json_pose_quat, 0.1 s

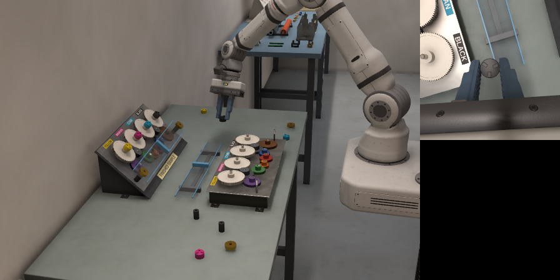R 589 -74 128, 8 43 -90, 99 -16 1, 23. Base. Camera 105 1619 823, 28 -87 -41, -96 -29 -3
{"arm": {"position": [0.589, -0.074, 0.128], "rotation": [0.143, -0.742, -0.631, -0.174], "gripper": 0.023}, "base": [0.000, 0.000, 0.000]}

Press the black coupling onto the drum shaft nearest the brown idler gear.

{"arm": {"position": [0.544, -0.055, 0.125], "rotation": [0.157, -0.690, -0.687, -0.161], "gripper": 0.000}}
